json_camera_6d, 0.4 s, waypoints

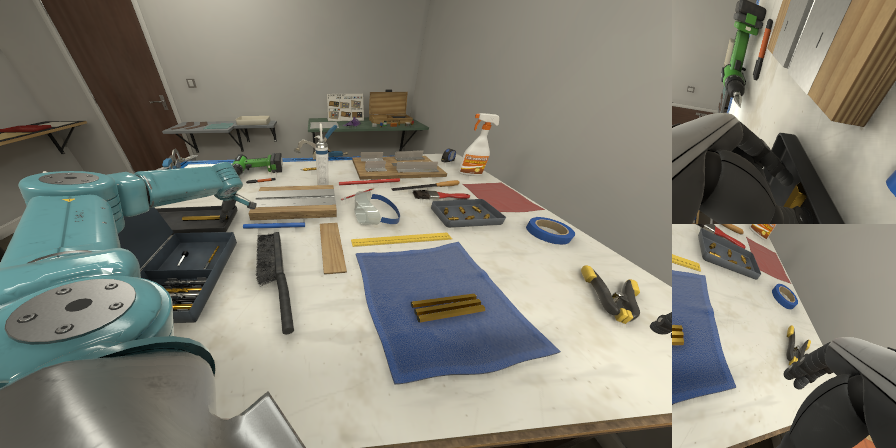R 353 148 228, 0 82 58, 69 -42 59, 96, tips 15 -12 123, 21 106 124, 4 106 125. L -382 -31 766, -48 74 48, 13 60 -79, 14, tips 15 -26 125, 15 -67 125, 6 -43 72. Base. Head 44 35. Camera 439, 0 -82 -58
{"right": {"position": [0.353, 0.148, 0.228], "rotation": [-0.720, -0.402, 0.566, 0.694, -0.417, 0.587], "gripper": 0.096, "thumb": [0.015, -0.012, 0.123], "index": [0.021, 0.106, 0.124], "middle": [0.004, 0.106, 0.125]}, "left": {"position": [-0.382, -0.031, 0.766], "rotation": [0.869, 0.315, 0.381, 0.130, 0.598, -0.791], "gripper": 0.014, "thumb": [0.015, -0.026, 0.125], "index": [0.015, -0.067, 0.125], "middle": [0.006, -0.043, 0.072]}, "base": [0.000, 0.000, 0.000], "head": [0.767, 0.618]}

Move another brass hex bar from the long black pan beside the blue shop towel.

{"right": {"position": [0.353, 0.148, 0.228], "rotation": [-0.720, -0.402, 0.566, 0.694, -0.416, 0.587], "gripper": 0.096, "thumb": [0.015, -0.012, 0.123], "index": [0.021, 0.106, 0.124], "middle": [0.004, 0.106, 0.125]}, "left": {"position": [-0.404, -0.049, 0.752], "rotation": [0.886, 0.307, 0.347, 0.104, 0.598, -0.795], "gripper": 0.014, "thumb": [0.015, -0.026, 0.125], "index": [0.015, -0.067, 0.126], "middle": [0.006, -0.043, 0.074]}, "base": [0.000, 0.000, 0.000], "head": [0.767, 0.618]}
